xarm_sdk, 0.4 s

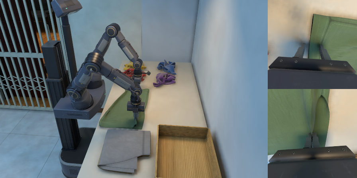R 463 -260 28, 0 0 -100, 100 0 0, 3. L 438 126 16, 0 -8 -100, 0 -100 8, 46. Base. Camera 595 -1430 973, -10 85 -52, 99 11 -1
right.set_servo_cartesian([462.9, -260.3, 28.2, -179.7, -0.1, 90.0])
right.set_gripper_position(20)
left.set_servo_cartesian([438.3, 125.7, 15.9, 175.3, -0.3, 0.1])
left.set_gripper_position(358)
base.move(0.0, 0.0, 0.0)

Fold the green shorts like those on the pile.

right.set_servo_cartesian([486.6, -260.1, 26.7, -179.8, 0.0, 90.0])
right.set_gripper_position(12)
left.set_servo_cartesian([437.9, 126.0, 13.3, 175.7, -0.2, 0.0])
left.set_gripper_position(357)
